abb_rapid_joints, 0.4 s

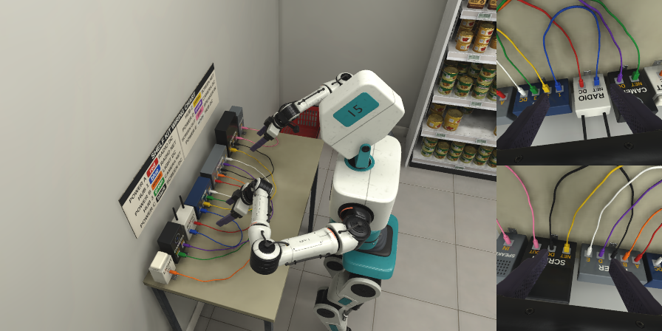R joints 106 66 -105 121 62 -66 62, 544 -285 164, 62 0 -78, 0 100 0, 100. L joints 106 42 -104 119 59 -74 84, 543 152 165, 63 0 -78, 0 100 0, 100. Torso joints 371. Base. Camera 82 1013 1431, 26 -64 -72, -95 -31 -6
T_ROB_R: MoveAbsJ [106.1,65.7,-104.6,120.7,62.3,-65.8,62.3], vmax, fine, tool0;
T_ROB_R: g_MoveTo 100.2;
T_ROB_L: MoveAbsJ [105.6,42.2,-103.7,119.2,59.4,-74.1,83.5], vmax, fine, tool0;
T_ROB_L: g_MoveTo 99.8;
Set_torso [371.1];
Set_base [0.0,0.0,0.0];

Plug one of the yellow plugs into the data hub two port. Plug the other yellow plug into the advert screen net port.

T_ROB_R: MoveAbsJ [107.6,69.7,-103.8,130.5,57.9,-68.9,68.0], vmax, fine, tool0;
T_ROB_L: MoveAbsJ [107.7,49.6,-104.1,129.5,55.7,-76.4,86.3], vmax, fine, tool0;
Set_base [0.2,0.0,0.0];
